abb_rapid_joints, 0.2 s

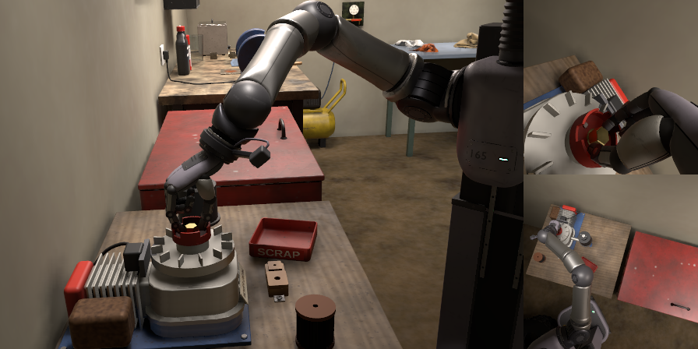R joints 132 34 31 82 92 53 -105, 619 -270 156, 0 0 -100, 83 -56 0, 11, tips 13 23 104, 13 55 105, 6 37 61, -8 34 53. Torso joints 726. Base. Camera 1072 286 502, -70 -63 -35, -66 75 -3
MoveAbsJ [132.2,34.5,30.7,81.9,92.2,52.9,-105.0], vmax, fine, tool0;
g_MoveTo 10.6;
Set_thumb [13.1,23.2,104.2];
Set_index [12.9,55.5,104.8];
Set_middle [5.6,37.2,60.6];
Set_ring [-8.3,34.3,53.0];
Set_torso [726.0];
Set_base [0.0,0.0,0.0];

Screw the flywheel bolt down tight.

MoveAbsJ [132.2,35.0,30.8,82.1,92.1,52.2,-106.4], vmax, fine, tool0;
g_MoveTo 11.7;
Set_thumb [13.0,21.8,104.3];
Set_index [12.2,56.5,105.0];
Set_middle [5.6,36.9,61.9];
Set_ring [-8.3,34.0,54.8];
